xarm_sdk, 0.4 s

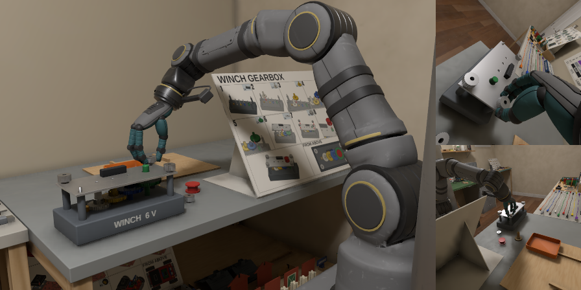R 514 92 102, 1 -1 -100, 14 99 -1, 18, tips 12 23 105, 20 54 106, 5 53 106. Base. Camera -160 508 290, 73 -65 -20, -67 -75 -1
arm.set_servo_cartesian([513.7, 92.3, 102.1, -179.6, 0.4, 172.2])
arm.set_gripper_position(191)
arm.move_thumb(12.5, 22.8, 104.6)
arm.move_index(20.4, 53.9, 105.7)
arm.move_middle(5.5, 53.2, 105.6)
base.move(0.0, 0.0, 0.0)

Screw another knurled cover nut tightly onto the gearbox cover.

arm.set_servo_cartesian([513.2, 91.7, 101.4, -179.7, 0.2, 127.7])
arm.set_gripper_position(10)
arm.move_thumb(13.3, 35.8, 101.5)
arm.move_index(19.4, 46.5, 103.7)
arm.move_middle(4.6, 46.3, 103.1)
